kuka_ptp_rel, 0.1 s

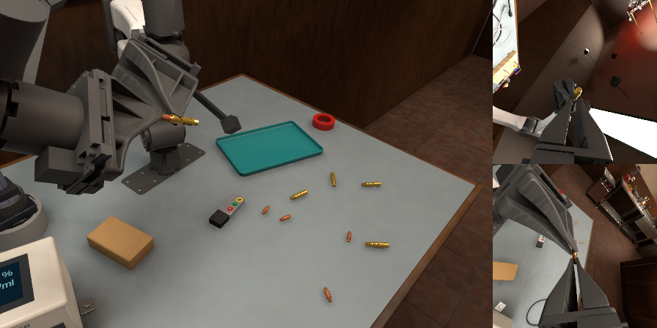R joints 49 1 88 36 70 110, 290 107 316, 25 80 -55, 67 27 69, 6. L joints 24 -63 154 -11 62 -54, 290 143 296, 60 -78 15, 33 42 85, 9. Camera 584 -111 527, -46 64 -62, 79 62 5

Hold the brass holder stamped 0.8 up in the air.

R: GRIP(1.6)
L: GRIP(4.2)
